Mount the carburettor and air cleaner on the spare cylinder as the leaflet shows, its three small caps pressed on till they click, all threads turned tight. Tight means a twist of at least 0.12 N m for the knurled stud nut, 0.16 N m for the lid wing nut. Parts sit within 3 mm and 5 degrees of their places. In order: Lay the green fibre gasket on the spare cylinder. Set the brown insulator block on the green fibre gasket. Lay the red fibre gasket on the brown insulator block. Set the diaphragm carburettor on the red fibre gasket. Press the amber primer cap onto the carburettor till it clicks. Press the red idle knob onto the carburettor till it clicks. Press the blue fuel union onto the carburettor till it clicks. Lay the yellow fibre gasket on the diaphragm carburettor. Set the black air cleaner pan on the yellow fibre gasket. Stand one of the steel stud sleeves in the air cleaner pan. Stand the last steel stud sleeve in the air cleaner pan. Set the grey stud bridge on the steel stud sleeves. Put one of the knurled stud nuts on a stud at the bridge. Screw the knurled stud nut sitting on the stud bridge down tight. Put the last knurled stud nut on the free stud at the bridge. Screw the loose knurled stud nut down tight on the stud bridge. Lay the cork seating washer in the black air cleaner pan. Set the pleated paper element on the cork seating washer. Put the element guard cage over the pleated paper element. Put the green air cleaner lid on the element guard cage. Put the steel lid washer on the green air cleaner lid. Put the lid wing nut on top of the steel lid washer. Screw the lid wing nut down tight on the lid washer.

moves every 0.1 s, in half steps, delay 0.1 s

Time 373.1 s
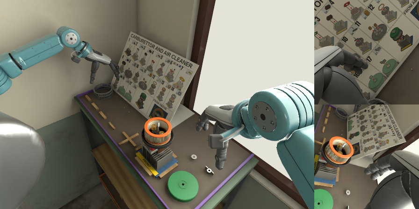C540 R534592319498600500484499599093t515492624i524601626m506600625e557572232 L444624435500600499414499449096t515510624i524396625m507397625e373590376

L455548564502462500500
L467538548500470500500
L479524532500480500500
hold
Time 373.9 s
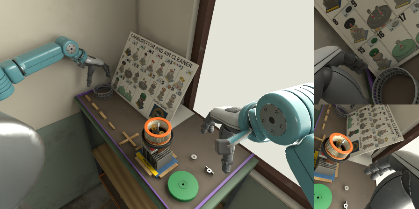C540 R535591318500600500484500599093t515492624i524601626m506600625e557572231 L433635450500600500435500424096t515510624i524396625m507397625e373594376

L516532485
L518540483
L516538485
L511534490
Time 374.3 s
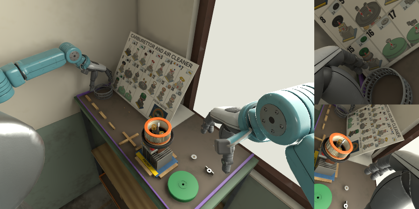C540 R535591318500600500484500599093t515492624i524601626m506600625e557572231 L437642447500600500435500424096t515510624i524396625m507397625e373596376

L504526497
L500514500
hold
hold
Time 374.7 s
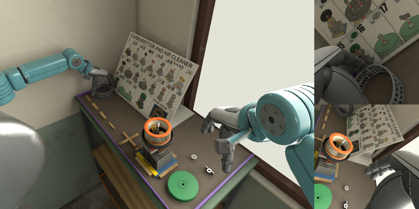C540 R535591318500600500484500599093t515492624i524601626m506600625e557572231 L437647447500600500435500424096t515510624i524396625m507397625e372599376

Lt500495501i500504501m500504501
L500500500t500493501i500507501m500506501
Li500506500
Lt500496500i500504500m500505500
Lt500501500i500498500m500504500
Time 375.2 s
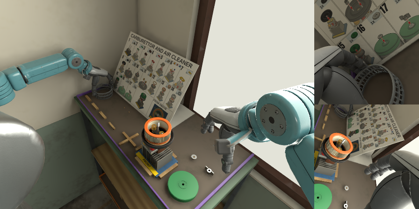C540 R535591318500600500484500599093t515492624i524601626m506600625e557572231 L437647447500600500435500424087t515505625i524402625m506402626e372599376

Lm500499500
Lt500494501i500503500m500501500
Lt500487502i500507501m500503500
Lt500485502i500509501m500507500
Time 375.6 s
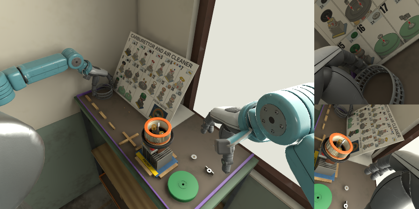C540 R535591318500600500484500599093t515492624i524601626m506600625e557572231 L437647447500600500435500424086t515504625i524402626m506403626e372599376

hold
Lt500488501m500507500
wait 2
Rt501495499i499505499m500506500 L506478489500502502500
L516454475500504502500e494472499
Rt500496499 L533442454500504500500e489466498
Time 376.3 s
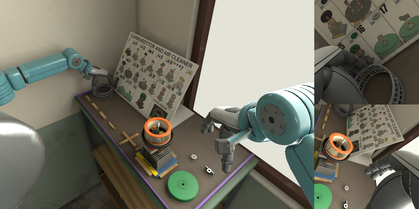C540 R535591318500600500484500599095t515492624i524602625m506602625e557572231 L438645446500600500434500425084t515502625i524403626m506403625e372598376

L546444434
L554446421498502500500
L560446416498504500500
L561446413
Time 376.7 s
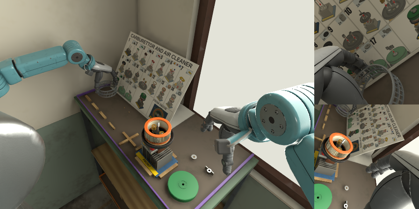C540 R535591318500600500484500599096t515488623i523606624m506606625e557572231 L447633433499600500433500426084t515502625i524403626m506403625e370592376

L561448413500504500500e522470501
L560450416498504500500e530462499
L560450416498504500500t502488501i499506501
L559450414498504500500
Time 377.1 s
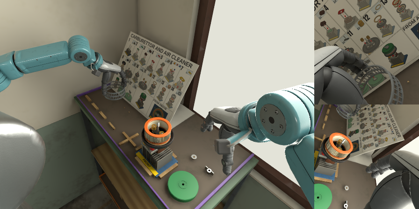C540 R535591318500600500484500599096t515488623i523606624m506606625e557572231 L460622414499600500431499428084t515502625i524404626m506403625e375585376

R500500500 L561450413498504500500
L561448413498506500500
L559450414
L559450414500504500500e560458484
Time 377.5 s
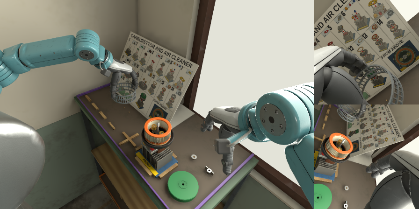C540 R535591318500600500484500599096t515488623i523606624m506606625e557572231 L474611396499600499428498430083t517502625i524404626m506403625e385578375

Re497494496 L561450413498504500500t499489501i499507501e564452480
L561450413498504500500
L559450414500504500500
L561464411500504500500
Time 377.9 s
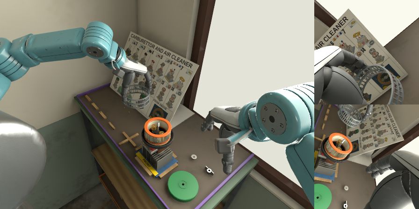C540 R535591318500600500484500599096t515488623i523606624m506606625e557571230 L487599377499600498427498432083t516502625i524404626m506403626e399569370

L563476411498506500500
L556506420498506500500
L546532434500506500500e547502478
L526548461500504500500e527510492
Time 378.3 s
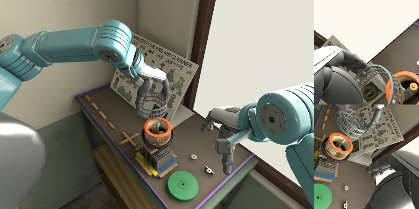C540 R535591318500600500484500599096t515488623i523606624m506606625e557571230 L500595358498600498424497435083t516502625i524404626m506403626e414565363

L510546486498504500500
L502528498
hold
hold
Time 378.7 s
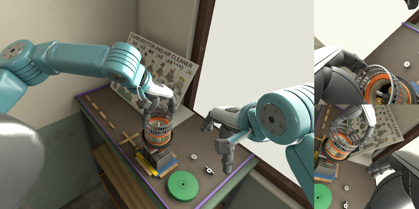C540 R535591318500600500484500599096t515488623i523606624m506606625e557571230 L503604353497600497422496437083t516502625i524404626m506403626e417567363

hold
L500502500499500496500
L500506500501500494500
L500508500501500496500
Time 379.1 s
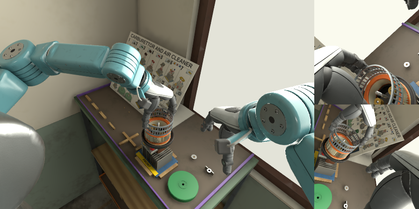C540 R535591318500600500484500599096t515488623i523606624m506606625e557571230 L504604353499600497422497437083t516502625i524404626m506403626e417568363

L500510500
L500510500
L500508500
hold
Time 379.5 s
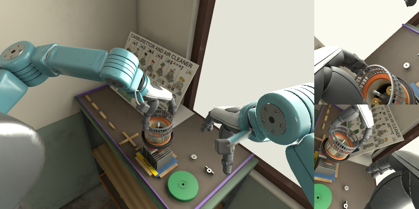C540 R535591318500600500484500599096t515488623i523606624m506606625e557571230 L504606353501600497422499437083t516502625i524404626m506403626e416569364

hold
hold
L500510500
L498522500
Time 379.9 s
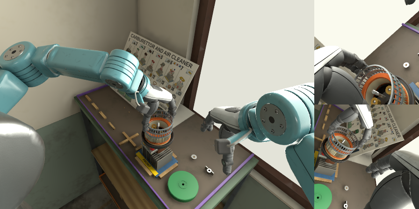C540 R535591318500600500484500599096t515488623i523606624m506606625e557571230 L504607353501600497422499437083t516502625i524404626m506403626e416569364

L498530500500500498500
L500532500
L500528500
L500522500
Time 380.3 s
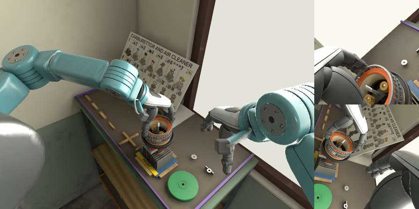C540 R535591318500600500484500599096t515488623i523606624m506606625e557571230 L504613353501600497422499437083t516502625i524404626m506403626e415572366

L500512500
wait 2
Lt500494501i499503500m500503500
Lt499500500i500501500m500501500
Lt500501500i500499500m500499500
Lt500501500i500498500m500498500
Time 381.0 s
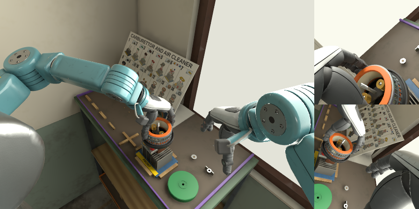C540 R535591318500600500484500599096t515488623i523606624m506606625e557571230 L504615353502600497422500437085t515504625i524403626m506403625e415574366

Lt500502500m500497500
Lt500502500i500497500m500497500
Lt500505499i500496500m500495500
hold
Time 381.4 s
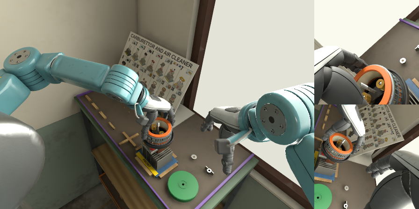C540 R535591318500600500484500599096t515488623i523606624m506606625e557571230 L503615353501600497422499437091t515506624i524400626m506400625e415574366

Li500498500
Li500499500
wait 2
L505488495500504500500
L512468486500510500500
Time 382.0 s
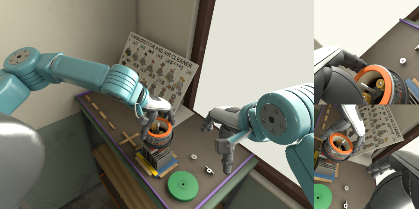C540 R535591318500600500484500599096t515488623i523606624m506606625e557571230 L503615353501600497422499437096t515510624i524397625m506397625e415574366

L529474467502516500500t500503499i500497499m500497500e523480480
L549508442502520500500
L563542427502520502500
L563566427502522502500t500501500
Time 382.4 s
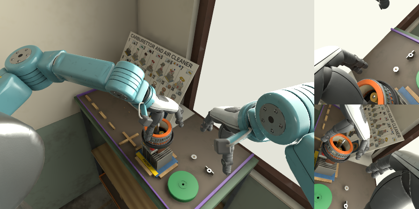C540 R535591318500600500484500599096t515488623i523606624m506606625e557572230 L510612346501600498416500446096t515512623i524395624m506394625e421572362

L553580439502522500500
L538592456502522498500
L524590472502518498500e521548495
L512574486502514500500e508540501
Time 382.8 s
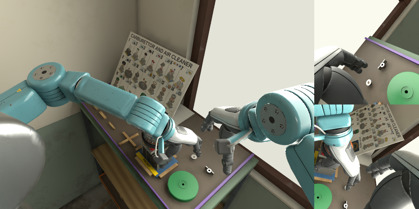C540 R535591318500600500484500599096t515488623i523606624m506606625e557572230 L521629333500600500408500460096t515513623i524394624m506394625e433581357

L503548495500510500500e505536503
L500522498
hold
hold
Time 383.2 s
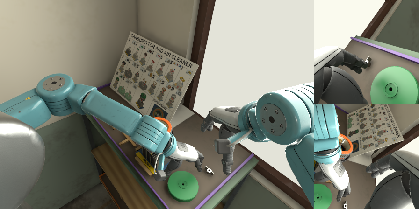C540 R535591318500600500484500599096t515488623i523606624m506606625e557571230 L523640331500600500405500467096t515513623i524394624m506394625e434588357

L503516491
L507532483e513530492
L509540478e515544490
L507540481e513540490
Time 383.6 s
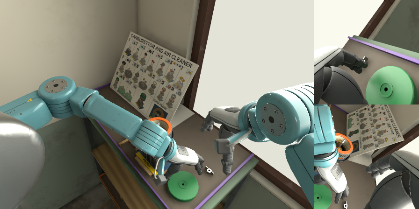C540 R535591318500600500484500599096t515488623i523606624m506606625e557572230 L524643329500600500405500467096t515513623i524394624m506394625e436591356

L502534488e507530495
L499526496e504526497
L500514500
hold
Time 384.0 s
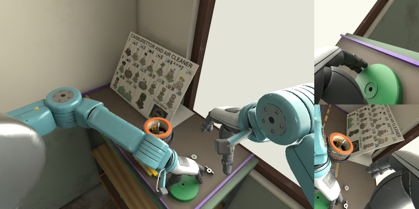C540 R535591318500600500484500599096t515488623i523606624m506606625e557572230 L524651326500600500405500467096t515513623i524394624m506394625e437598355

hold
Lt500492502i500503501m500503500
Lt500490501i500505501m500505500
Lt500491501
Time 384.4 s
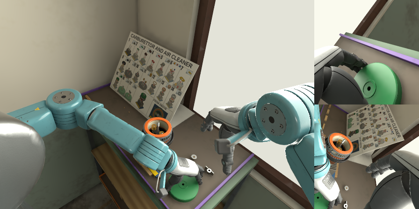C540 R535591318500600500484500599096t515488623i523606624m506606625e557571230 L524651326500600500405500467096t515509624i524395625m506395625e437599355

Lt500499500i500501500m500505500
Lt500496501i499503501m500501500
Lt500489502i499506502m500504500
Lt500481503i499509503m500506501
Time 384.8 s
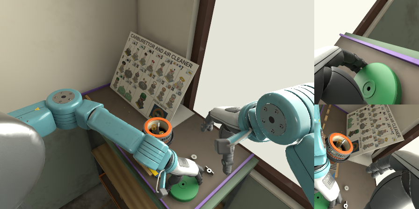C540 R535591318500600500484500599096t515488623i523606624m506606625e557571230 L524651326500600500405500467094t515507624i524397625m506398625e437599355

Lt500481502i499510502m500508500
Lm500508501
Li499511502
hold
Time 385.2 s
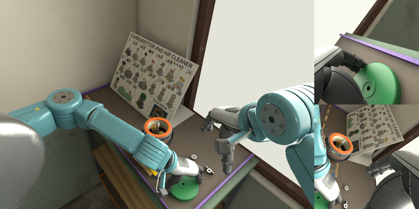C540 R535591318500600500484500599096t515488623i523606624m506606625e557571230 L524651326500600500405500467092t515505624i524398625m506398625e437599355

hold
Rt500505501i500492501m500494500 L498472500
Rt500511501i500486501m500488500 L496444499
Rt500512501i500486500m500487500 L483420497
